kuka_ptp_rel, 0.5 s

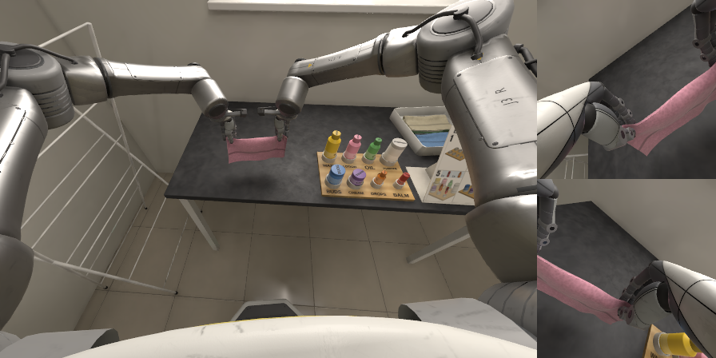R joints 96 38 -108 75 -101 46 -110, 726 -90 181, -10 1 -99, 99 -4 -10, 3, tips 18 44 133, 24 63 135, 7 64 134, -11 60 132. L joints 89 41 -97 74 -106 51 -120, 731 98 179, -11 0 -99, -99 4 11, 2, tips 18 -44 133, 25 -61 135, 6 -63 135, -11 -57 132. Torso joints 798. Base. Head -4 52. Camera 133 -5 689, 61 -4 -79, -7 -100 0

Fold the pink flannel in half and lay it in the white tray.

R: PTP_REL {A1 -0.05, A2 9.10, A3 -1.03, A4 5.15, A5 3.50, A6 -3.35, A7 -10.11}
R: GRIP(0.0)
L: PTP_REL {A1 3.39, A2 -5.95, A3 0.44, A4 1.30, A5 -0.41, A6 6.78, A7 10.31}
L: GRIP(0.0)
L: SET_middle({middle_x 0.3, middle_y 1.0, middle_z 0.3})
L: SET_ring({ring_x 0.0, ring_y 0.9, ring_z 0.0})
SET_torso({t1 1.4})
